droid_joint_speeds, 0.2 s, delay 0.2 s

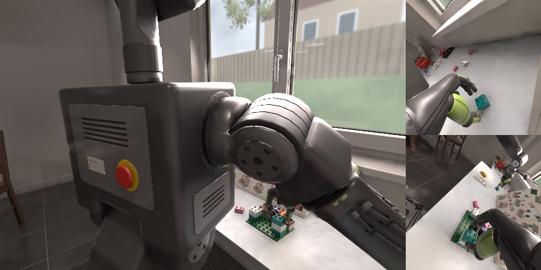R joints 20 46 -31 118 69 -73 -28, 378 -156 825, -1 -1 -100, 34 94 -1, 25, tips 15 26 124, 24 66 125, 6 66 125, -10 43 56, -22 41 51. L joints 70 30 -84 58 40 -66 79, 661 292 805, 0 0 -100, -79 -62 0, 44, tips 15 -17 124, 24 -76 126, 7 -76 126, -10 -40 66, -21 -39 59. Torso joints 407. Base. Camera -236 -300 1234, 80 56 -22, 56 -82 -3

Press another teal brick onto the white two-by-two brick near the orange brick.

[-0.02, 0.00, 0.00, -0.03, 0.00, 0.03, -0.04, 0.89, 0.008, 0.034, -0.020, -0.004, -0.019, -0.010, -0.001, -0.012, -0.003, 0.000, 0.000, 0.000, 0.000, 0.000, 0.000, 0.00, 0.00, 0.00, -0.01, 0.00, 0.00, 0.00, 0.54, 0.000, 0.000, 0.000, 0.000, 0.000, 0.000, 0.000, 0.000, 0.000, 0.000, 0.000, 0.000, 0.000, 0.000, 0.000, 0.000, 0.000, 0.000, 0.00]
